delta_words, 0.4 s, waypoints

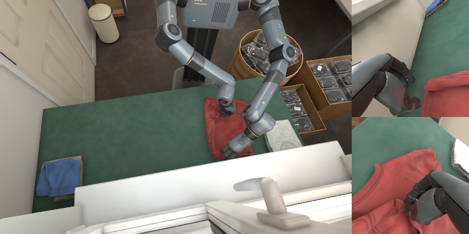R 271 942 424, -32 95 -1, 95 32 2, 0, tips 16 43 121, 24 56 124, 6 56 124, -13 51 121. L 268 885 185, -14 98 -17, 76 22 61, 31, tips 17 -23 124, 26 -71 125, 6 -71 125, -15 -70 121. Base. Camera 974, 1 93 38, 100 -1 0

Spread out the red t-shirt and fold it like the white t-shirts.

R right 6 up 2 away 2 tipright 1 open 38t501474502i502519500m500518501r499519501 L right 44 up 12 away 19 tipaway 1 ccw 2 tipright 2 open 5t500503500i500498500m500497500r500498500 B500500500
